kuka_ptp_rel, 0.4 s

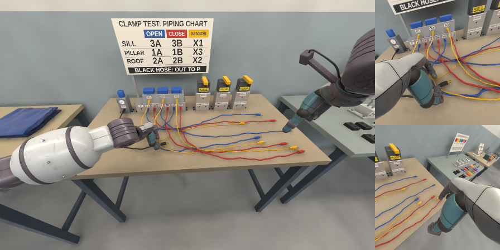R joints 126 83 -81 139 69 -104 114, 540 -392 258, 14 17 -98, 50 -86 -7, 60, tips 22 3 153, 21 113 154, 9 54 92. L joints 88 53 -73 123 35 -68 90, 693 112 33, 8 -34 -94, -98 -18 -2, 13, tips 24 -35 133, 26 -81 135, 8 -55 93. Torso joints 420. Base. Head -4 40. Camera 226 -5 532, 76 -5 -64, -7 -100 0

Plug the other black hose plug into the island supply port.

R: PTP_REL {A1 0.27, A2 -0.11, A3 0.22, A4 0.24, A5 0.25, A6 -0.39, A7 0.21}
R: GRIP(60.7)
L: PTP_REL {A1 -0.51, A2 -4.55, A3 -1.77, A4 -2.83, A5 -3.50, A6 -1.16, A7 2.13}
SET_torso({t1 -1.0})
